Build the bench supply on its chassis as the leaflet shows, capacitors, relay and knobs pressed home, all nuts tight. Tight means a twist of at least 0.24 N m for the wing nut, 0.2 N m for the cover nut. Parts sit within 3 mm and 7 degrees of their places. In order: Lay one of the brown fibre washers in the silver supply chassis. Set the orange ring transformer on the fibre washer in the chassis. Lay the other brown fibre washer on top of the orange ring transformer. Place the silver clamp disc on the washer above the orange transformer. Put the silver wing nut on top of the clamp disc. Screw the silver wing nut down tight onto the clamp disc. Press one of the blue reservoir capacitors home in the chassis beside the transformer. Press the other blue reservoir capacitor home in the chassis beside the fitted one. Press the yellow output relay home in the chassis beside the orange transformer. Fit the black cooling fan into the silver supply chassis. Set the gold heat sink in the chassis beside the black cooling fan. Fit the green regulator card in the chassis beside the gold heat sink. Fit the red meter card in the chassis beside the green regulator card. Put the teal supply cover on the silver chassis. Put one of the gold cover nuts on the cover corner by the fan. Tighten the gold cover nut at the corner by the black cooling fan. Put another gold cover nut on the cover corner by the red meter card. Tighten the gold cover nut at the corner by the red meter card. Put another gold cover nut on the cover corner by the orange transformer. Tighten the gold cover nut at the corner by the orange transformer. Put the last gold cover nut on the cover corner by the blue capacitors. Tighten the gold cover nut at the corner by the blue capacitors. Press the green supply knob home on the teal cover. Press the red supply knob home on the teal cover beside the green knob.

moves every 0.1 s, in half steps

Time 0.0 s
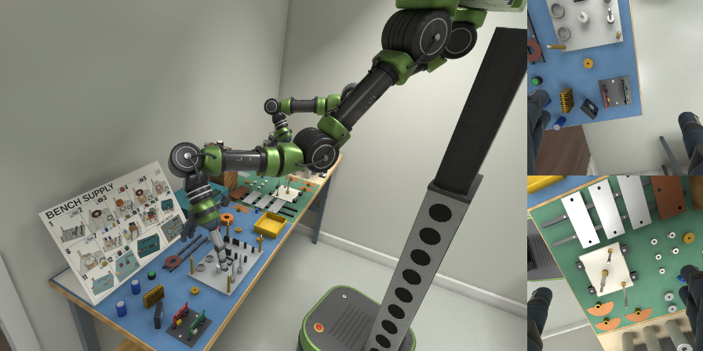C527 R531636562500600500425500566126t500425646i512574647m488574647e599557554 L475630392500600500575500434126t500575645i512426647m488426647e543571434

R504498500 L504498500
hold
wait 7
R503498499 Lt500499500i500501500m500501500
R495496502502496505500 L504498505499492502500t500491500i500509500m500509500
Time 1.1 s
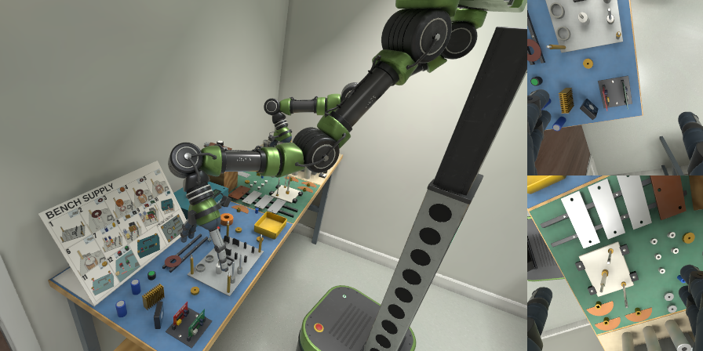C527 R531636562500600500425500566126t500425646i512574647m488574647e599556554 L475630392500600500575500434126t500575645i512426647m488426647e543572434

R481494505504488514500 L507502511500482504500t500488500i500512500m500512500
R464488507509480526500 L508516514499472513500t500489500i500511500m500511500
R450480511511470534500 L507530516499464522500t500489500i500511500m500511500
R438470513516462541500 L506542517498456531500t500489500i500511500m500511500
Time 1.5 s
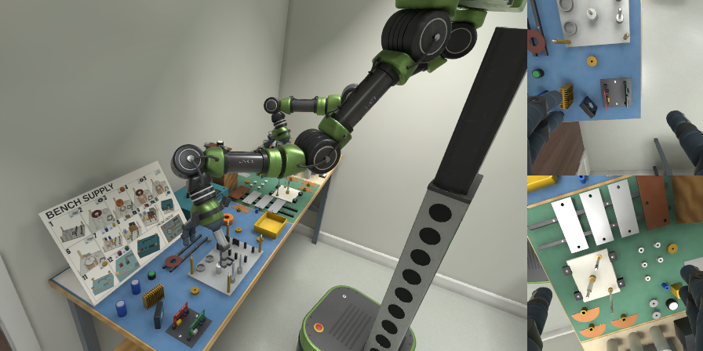C527 R526636563492600502421492561126t500425646i512574647m488574647e600558553 L475631393496600499581503442107t500563646i512439647m488439647e545573434

R429460515520454546500 L507546525500446537500t500489500i500511500m500511500
R429452515524450548500 L509544533502432540500t500489500i500511500m500511500
R432446519526446547500 L513540542508420543500t500489497i500511496m500511496
R436438519527444545500 L519530552512404544500t500489493i500511492m500511492
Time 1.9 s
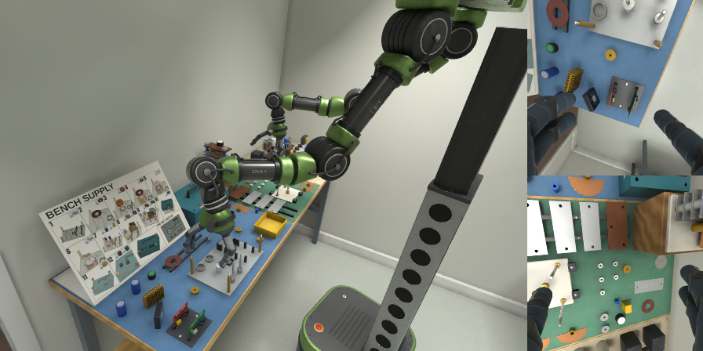C527 R513628566463593508413463533126t500425646i512574647m488574647e603562550 L475640398475597494594523475076t500547645i512454646m488454646e554579437

R445432520529444542500 L525520562518392542500t500488487i500510489m500510489
R454424520534444538500 L531504571523382536500t500495493i500505493m500505493
R465420522536444534500 L539492577531378531500t500496494i500504494m500504494
R476414526541444530500 L543478579537378521500t500497499i500502499m500502499
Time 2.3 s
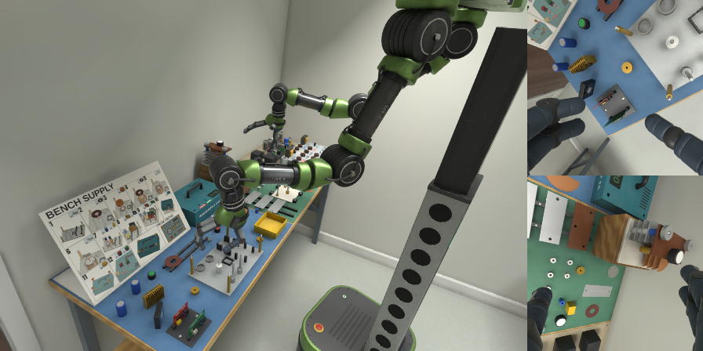C527 R504618569444582508417444503126t500425646i512574647m488574647e607566549 L478642407461591485587542528056t500537635i512464636m488464636e567586443

R488412530543444526500 L545470578542382510500t500488497i500508498m500508498
R503410536547444522500 L546462572544392500500t500497499i500502499m500502499
R516410541550446517500 L547460568545402493500t500492497i500506498m500506498
R535410552554450510500 L549458564542414487500t500503500i500499500m500499500
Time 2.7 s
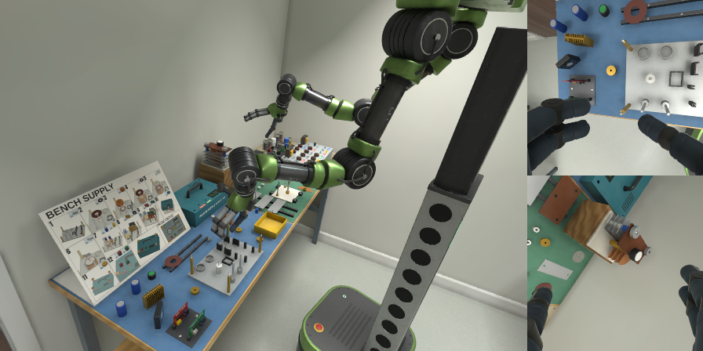C527 R502603574430571506434438459126t500425646i512574647m488574647e613571548 L486637421469593482543531585043t500530633i512469634m488469634e576589446

R552412559555454504500 L554460567539426483500t500505499i500497499m500497499
R567418568554460498500 L564464582531446481500
R580428573551466492500 L575470600523464483500
R590438576545474486500 L580478614517484487500
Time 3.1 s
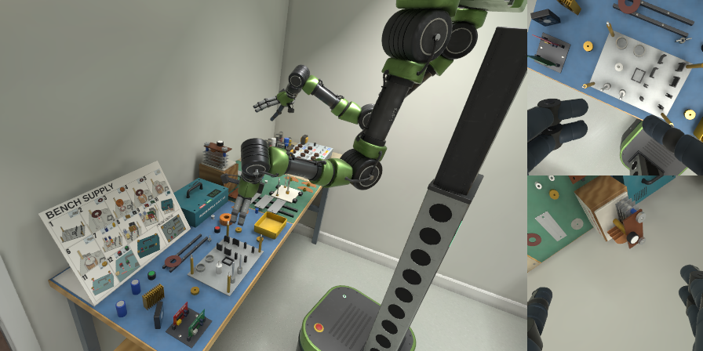C527 R511589584428568509448454428126t500425646i512574647m488574647e620576549 L495631433483598491512511599050t500534632i512467633m488467633e583590449

R596446575541480484500 L582484620511496488500t500501500i500499500m500499500
R601456573536486481500 L582486620510504487500
R603464570531492478500 L580488619508508486500
R607470567526496478500 L579488616508510486500
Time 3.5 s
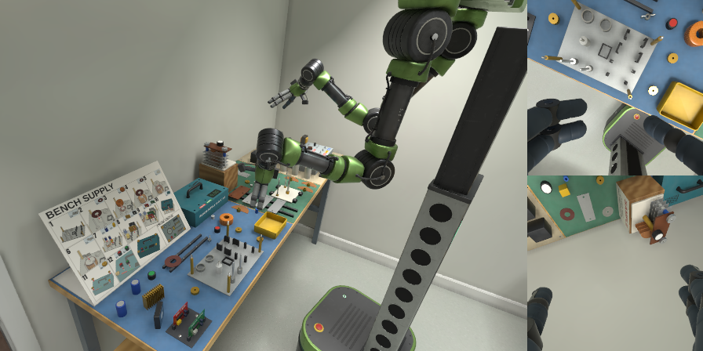C527 R527582597433573517452476416126t500425646i512574647m488574647e627580550 L508629453490599496512505599052t500535632i512466633m488466633e595591454

R609474566523498476500 L576488614506512485500
R614480562518502476500 L573488610506512485500
R615484560514504476500 L567488605503510486500
R618488555509506475500 L556492587503506490500
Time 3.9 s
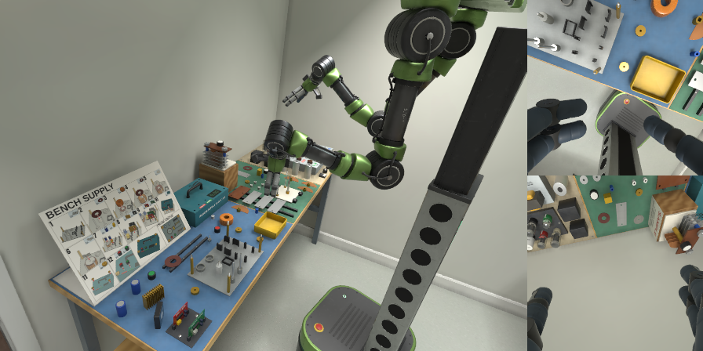C527 R544578607443578526450492414126t500425646i512574647m488574647e633583551 L520627471497600499518501598052t500535632i512466633m488466633e603591454

R620492552508506474500 L543496566
R623494547505508475500 L527498538
R623498542500510475500 L512498519
R624500536498512476500
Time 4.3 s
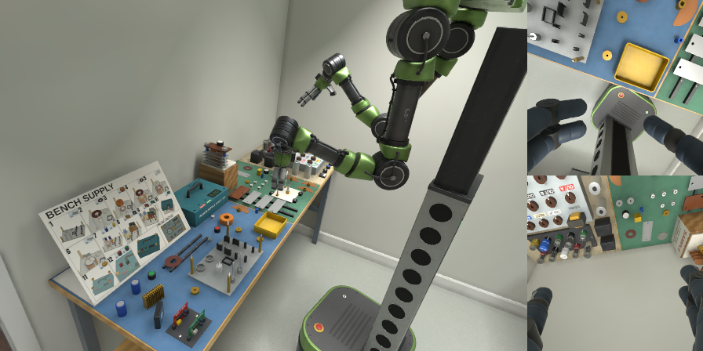C527 R561577614454584529447501415126t500425646i512574647m488574647e639585553 L525627479500600499519501598052t500535632i512466633m488466633e606591453

R625502531496512475500
R617504525492512477500
R607506519493512480500
R585506511493510484500
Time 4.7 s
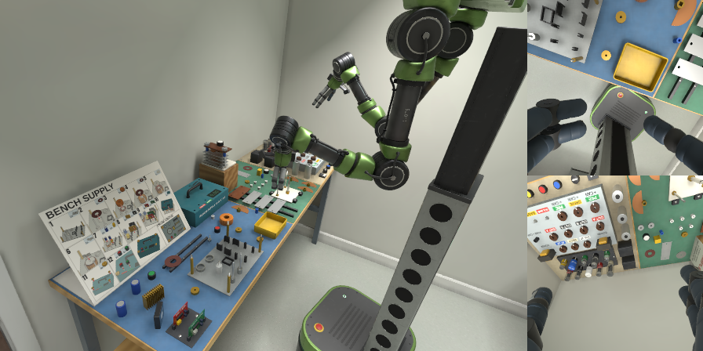C527 R583578620468590529441506419126t500425646i512574647m488574647e644586554 L526626479500600500519500598052t500535632i512466633m488466633e606591453

R565504507493508489500
R540502502
hold
hold
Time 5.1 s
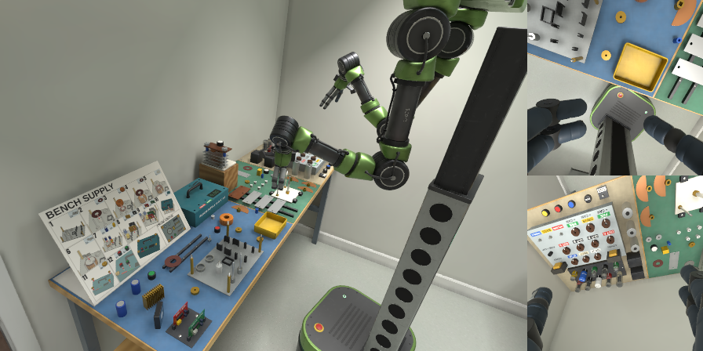C527 R591579620473592527439506421126t500425646i512574647m488574647e647587554 L526626479500600500519500598052t500535632i512466633m488466633e606591453

hold
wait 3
R504498498 L505498498
hold
hold
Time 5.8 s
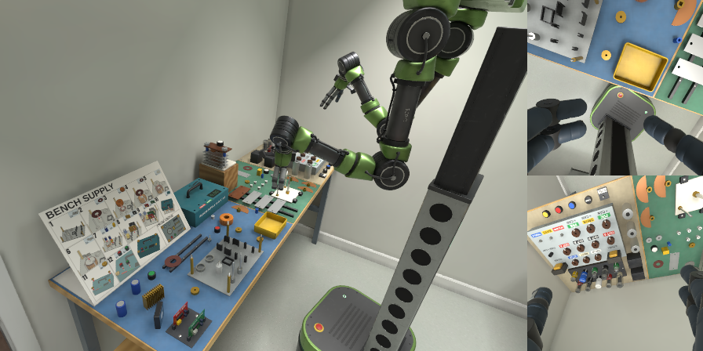C527 R592579620474593527439506421126t500425646i512574647m488574647e647587554 L526626479500600500519500598052t500535632i512466633m488466633e606591453

hold
R503498499
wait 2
B502498501
B509493505
B518486512
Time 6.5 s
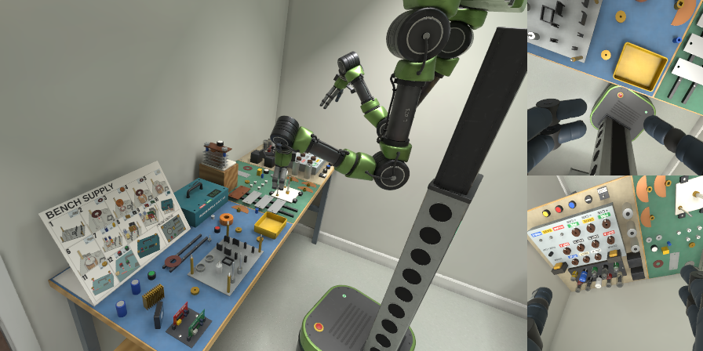C527 R591578621474593527439506421126t500425646i512574647m488574647e646587556 L526626480500600500519500598052t500535632i512466633m488466633e606591455

B528479518
B536472523
B544467527
B549463530
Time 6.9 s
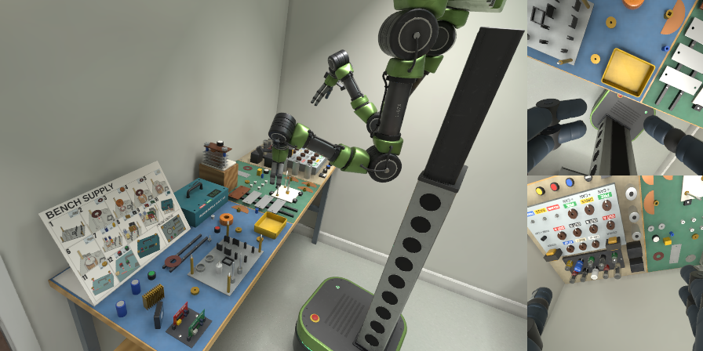C527 R579578635472593525445506417126t500425646i512574647m488574647e638587573 L523626489500600500513500599052t500535632i512466633m488466633e604591469

L499500502 B553461532
B554460534
R502498497 B554460534
B551462532
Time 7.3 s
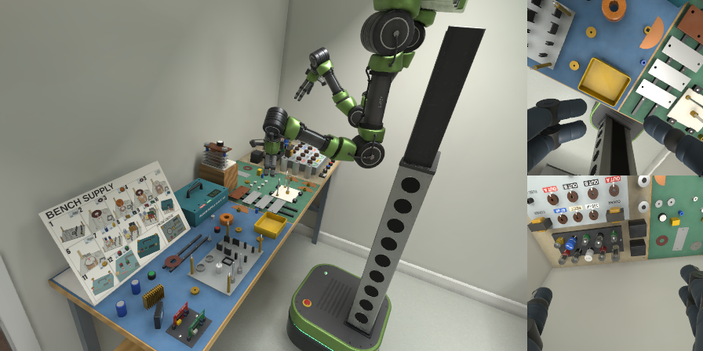C527 R557579655470593522453506412126t500425646i512574647m488574647e622587599 L516626505500600500503500600052t500535632i512466633m488466633e599591492

B547465529
B541469526
B533474521
B524481516
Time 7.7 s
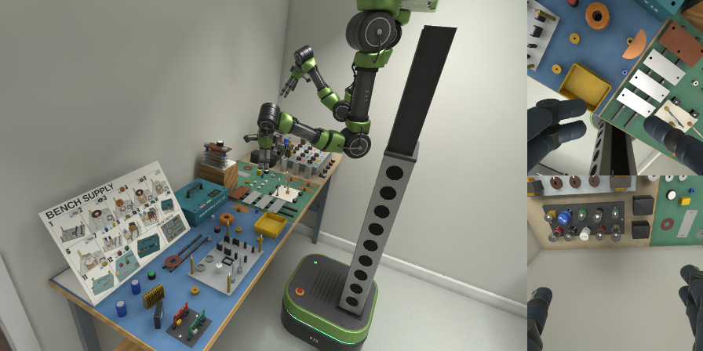C527 R541579669468593520459506409126t500425646i512574647m488574647e609587618 L510626516500600500496500600052t500535632i512466633m488466633e594591510

B515489510
hold
hold
hold
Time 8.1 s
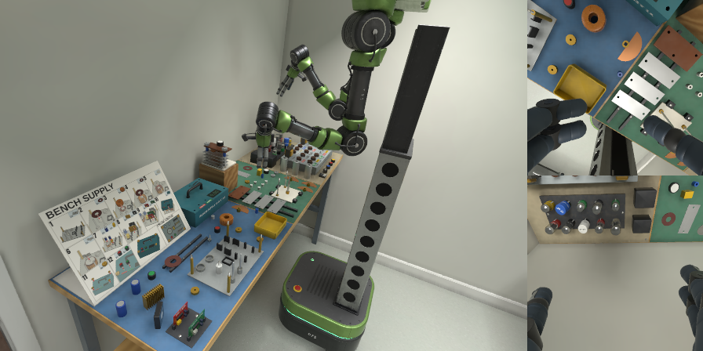C527 R535579672468593519461506408126t500425646i512574647m488574647e606587622 L508626519500600500493500600052t500535632i512466633m488466633e593591514

hold
hold
hold
hold
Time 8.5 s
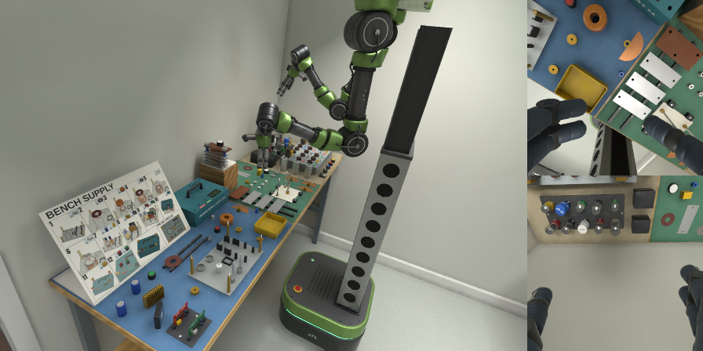C527 R535579672468593520461506408126t500425646i512574647m488574647e606587622 L508626518500600500493500600052t500535632i512466633m488466633e592591514

hold
hold
hold
R504502498 L503502499
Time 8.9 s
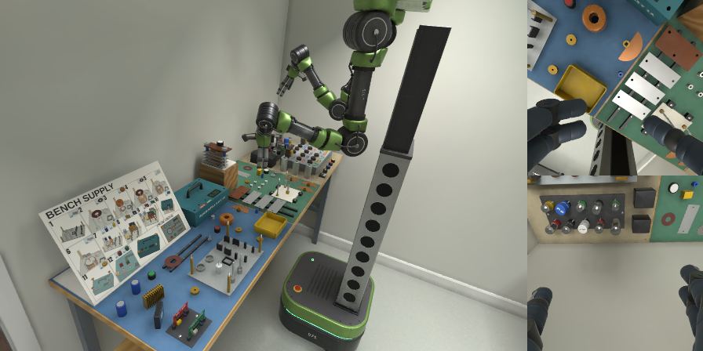C527 R535579672468593519461506408126t500425646i512574647m488574647e606587622 L508626518500600500493500600052t500535632i512466633m488466633e592591514

R502512501e497512501 L500512500e498512499
R501526503e497526501 L500524500e498526499
R502540501e497542501 L500540500e498542499
R501552498e500552500 L502552501e500550500
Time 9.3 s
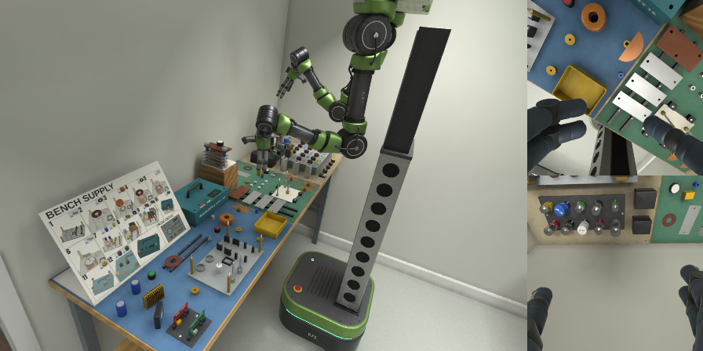C527 R535582672468593519461506408126t500425646i512574647m488574647e606590622 L508630518500600500493500600052t500535632i512466633m488466633e592594514

R503564499e506558497 L503566499e502554501
R503564499e505558498 L503564499e502556501
R503560499e503556499 L503560499e500556500
R503556499e500556500 L503554499e498556499
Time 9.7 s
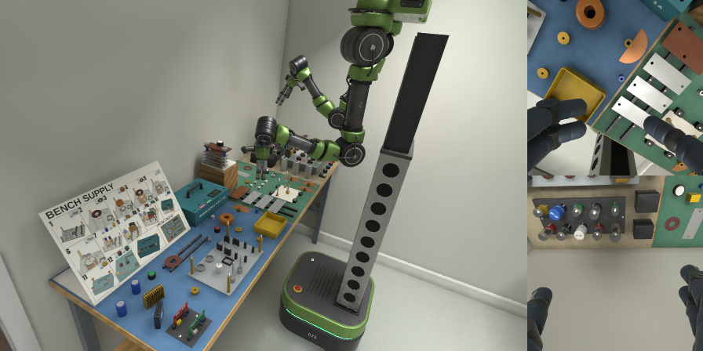C527 R535592672468593519461506408126t500425646i512574647m488574647e607599621 L508640518500600500493500600052t500535632i512466633m488466633e593603514

R503556499e500556500 L503556499e498556499
R503556499e500556500 L503556499e500556500
R503552499e497556501 L503554499e498556499
R503552499e497556501 L503552499e498556499
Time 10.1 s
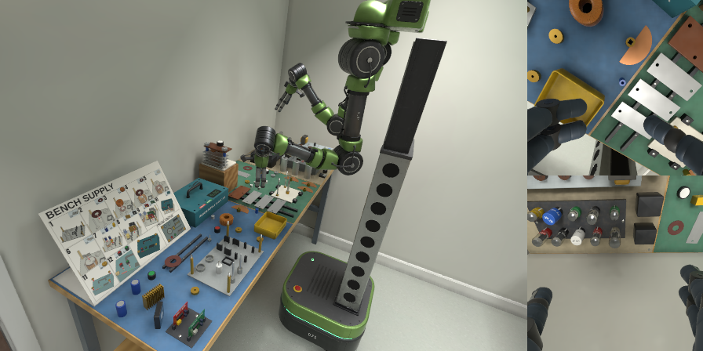C527 R535602672468593519461506408126t500425646i512574647m488574647e607608621 L508649518500600500493500600052t500535632i512466633m488466633e593612514

R503552499e497556501 L502552501e498556499
R503556499e500556500 L502556501e498556499
R503556499e500556500 L500556500e498556499
R502556501e499556502 L501554498e498556499
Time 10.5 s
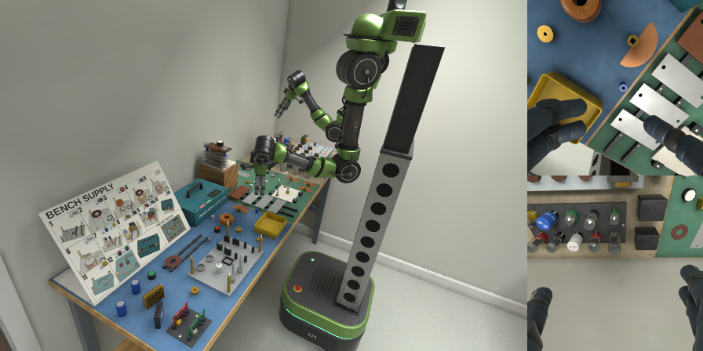C527 R535609672468593519461506408126t500425646i512574647m488574647e607617621 L508657519500600500493500600052t500535632i512466633m488466633e593621514

R502554501e497556501 L503554499e498556499
R502554501e497556501 L503554499e498556499
R501550498e495554502 L503550499e498556499
R501542498e491552504 L503542499e496556500
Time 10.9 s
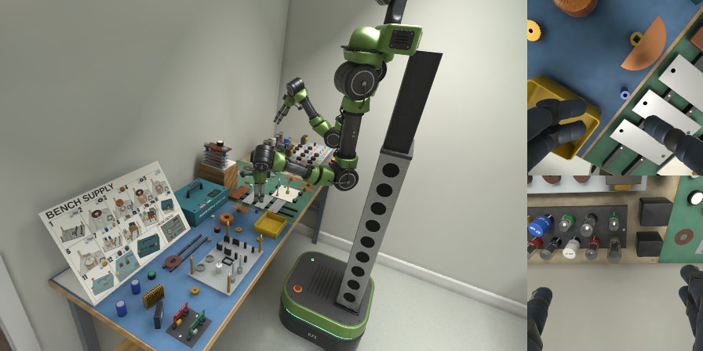C527 R535618672468593519461506408126t500425646i512574647m488574647e607626621 L508666518500600500493500600052t500535632i512466633m488466633e593630514

R501530498e491540504 L500530500e496544500
R503516499 L500516500
hold
hold
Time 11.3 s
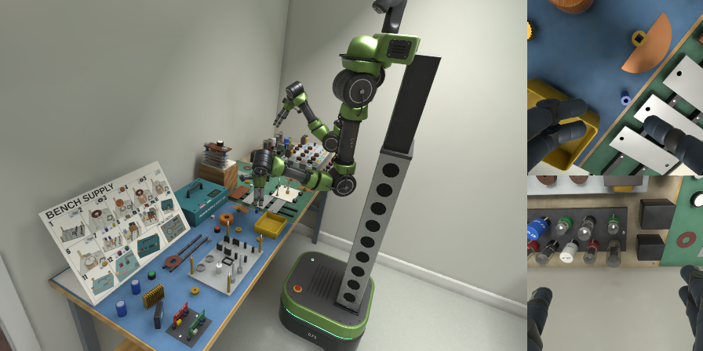C527 R535623672468593519461506408126t500425646i512574647m488574647e605631622 L508671518500600500493500600052t500535632i512466633m488466633e592635514

hold
L503482502
L505462507
L509440533
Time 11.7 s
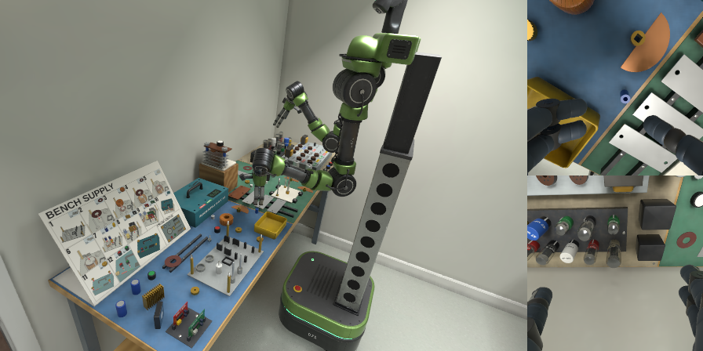C527 R535623672468593519461506408126t500425646i512574647m488574647e606631622 L508669519500600500493500600052t500535632i512466633m488466633e592635514

L515434563
L522448600
L527470623
L531488637
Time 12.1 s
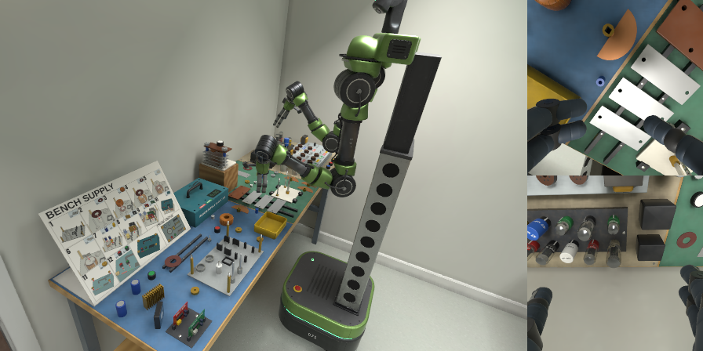C527 R535623672468593520461506408126t500425646i512574647m488574647e606631622 L510660529500600499493501600052t500535632i512466633m488466633e592635512

L531496644
L531498644
L530500646
L528500646
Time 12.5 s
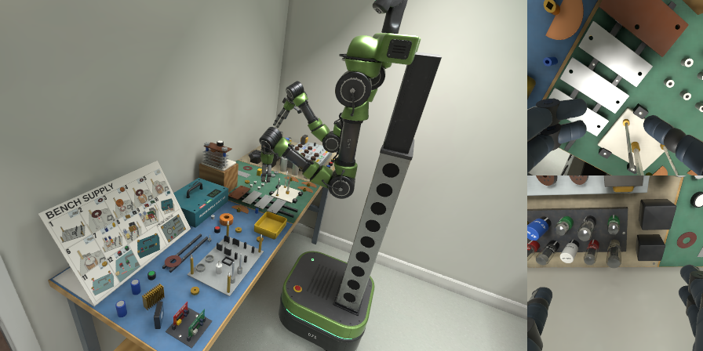C527 R535623672468593519461506408126t500425646i512574647m488574647e606631622 L515659555500600499493501600052t500535632i512466633m488466633e592635509

L520500647
L509500647
L493500647
L476500645
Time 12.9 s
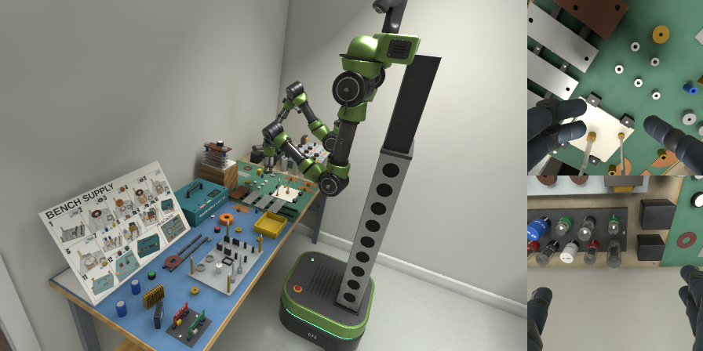C527 R535623672468593520461506408126t500425646i512574647m488574647e606631622 L517660578500600499493501600052t500535632i512466633m488466633e583636513

L461500643
L449498639
L442498635
L437498632
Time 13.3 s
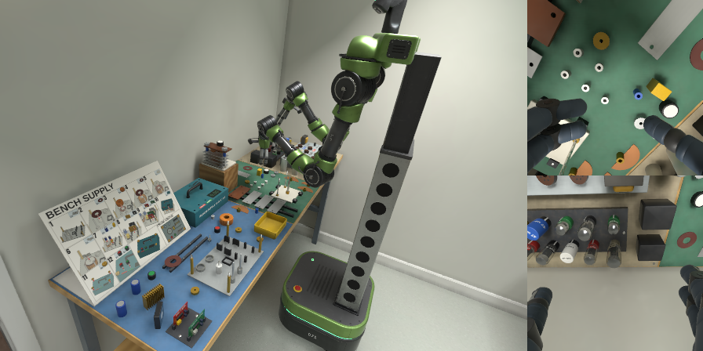C527 R535623672468593519461506408126t500425646i512574647m488574647e606631622 L510660601500600499493501600052t500535632i512466633m488466633e569634527

L435498631
L435498631
L437504628
L444526615
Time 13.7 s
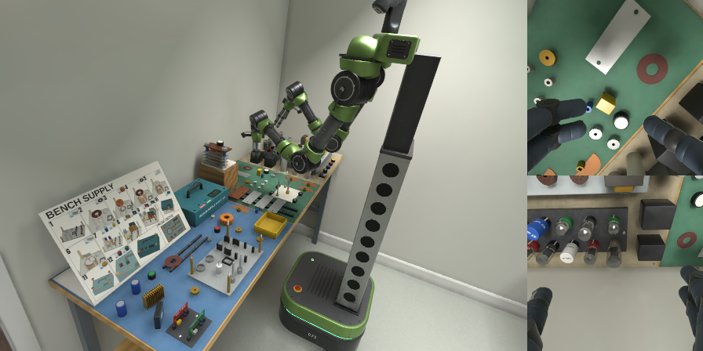C527 R535623672468593519461506408126t500425646i512574647m488574647e606631622 L500660622500600499493501600052t500535632i512466633m488466633e557627543

L454552593
L468564560
L483560530
L492540509
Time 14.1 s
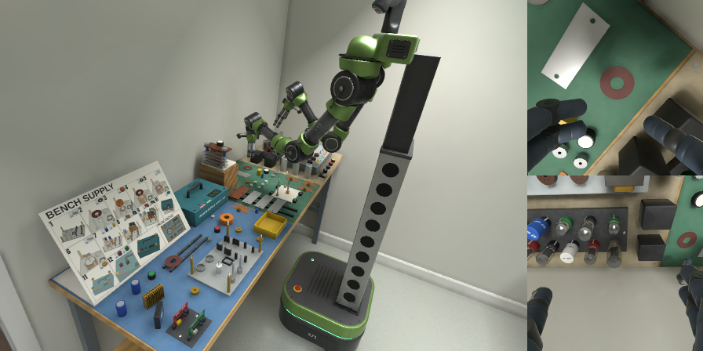C527 R535624672468593519461506408126t500425646i512574647m488574647e606631622 L494669635500600499493501600052t500535632i512466633m488466633e551621552

L498522499
hold
R501498498
L501500498
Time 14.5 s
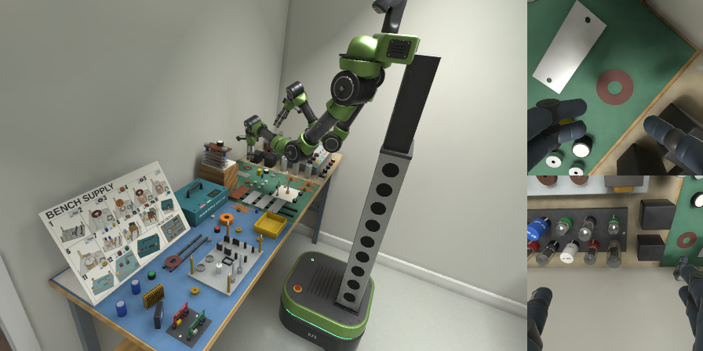C527 R536623672468593519461506408126t500425646i512574647m488574647e606631622 L494671635500600500493500600052t500535632i512466633m488466633e551621551

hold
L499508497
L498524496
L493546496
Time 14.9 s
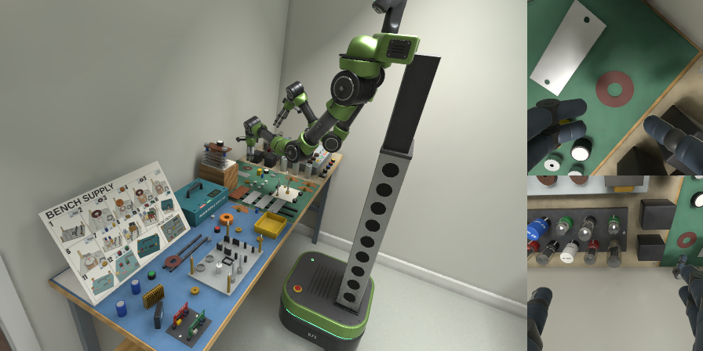C527 R535623672468593519461506408126t500425646i512574647m488574647e606631622 L493674635500600500494500600052t500535632i512466633m488466633e551621551

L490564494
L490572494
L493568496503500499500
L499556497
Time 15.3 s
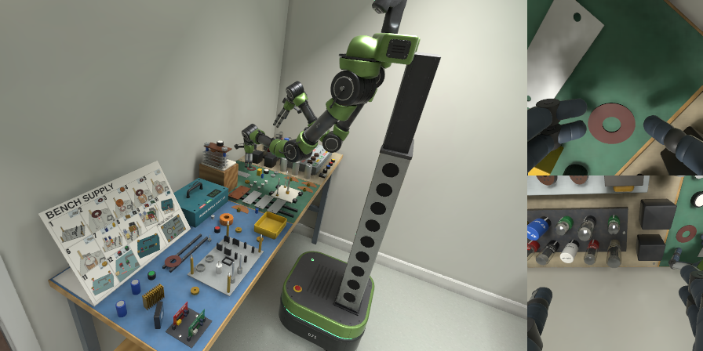C527 R535623672468593519461506408126t500425646i512574647m488574647e606631622 L492684635500600500493500600052t500535632i512466633m488466633e549620552

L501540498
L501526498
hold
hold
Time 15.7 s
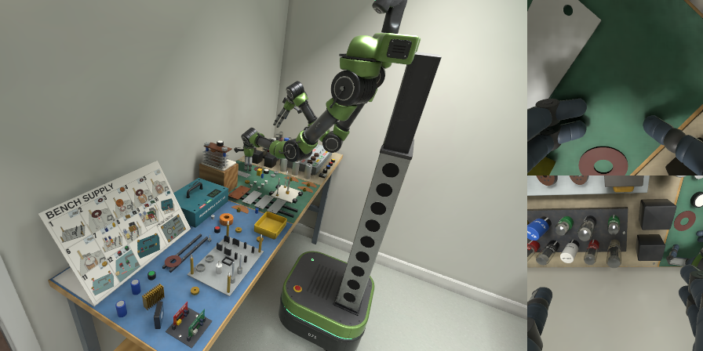C527 R536623672468593519461506408126t500425646i512574647m488574647e606631622 L492688635500600501493499600051t500535632i512466633m488466633e549620552

hold
Li500500501
Lt500501501m500500501
L502502497
L502488497
L502468497t500501501
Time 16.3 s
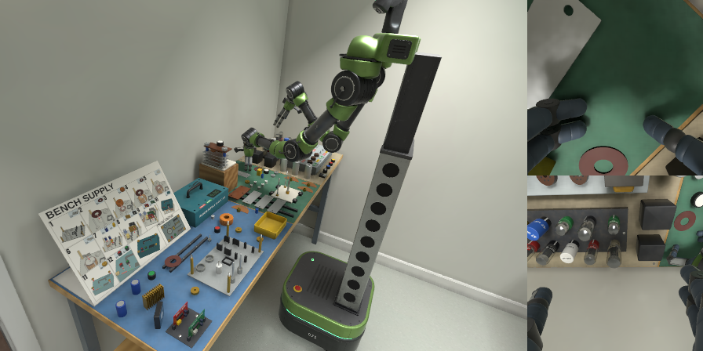C527 R536623672468593519461506408126t500425646i512574647m488574647e606631622 L492688635500600501493499600052t500535632i512466633m488466633e549620552

L501440498
L503420499500502500500
L511410497500512500500
L522408494500528500500
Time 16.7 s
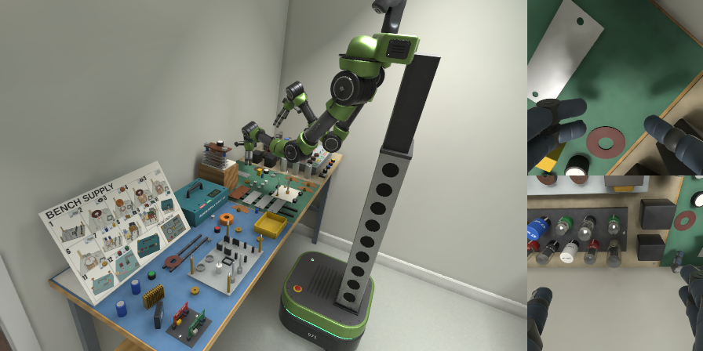C527 R535623672468593519461506408126t500425646i512574647m488574647e606631622 L492680635500600501494499600053t500536633i512466634m488466634e550621551

L536412493499548502500
L548420493500566500500
L555428492500576500500
L555434492498576499500
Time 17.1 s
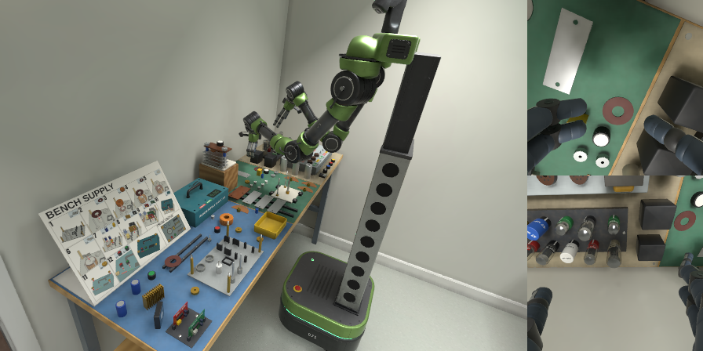C527 R535623672468593519461506408126t500425646i512574647m488574647e606631622 L498665634500600501526499597053t500536633i512466634m488466634e550621551

L548446493498564499500
L535460495498550499500
L521476496
hold
